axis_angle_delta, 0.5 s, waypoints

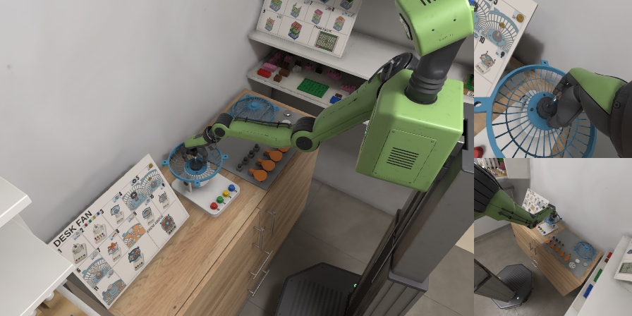R 677 -82 941, 1 13 -99, 100 -2 1, 35, tips 6 14 123, 15 83 125, 6 44 74, -10 40 66. Base. Camera 179 764 2041, 24 -62 -74, -93 -37 1

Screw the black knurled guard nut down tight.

position: -0.7 0.4 -0.2; rotation: 0.94 0.31 -0.13 0.6; gripper: 3.2; thumb: 2.0 0.1 0.1; index: 0.0 -0.2 0.0; middle: 0.0 0.0 0.0; ring: 0.0 0.1 -0.1
base: 0.0 0.0 0.1
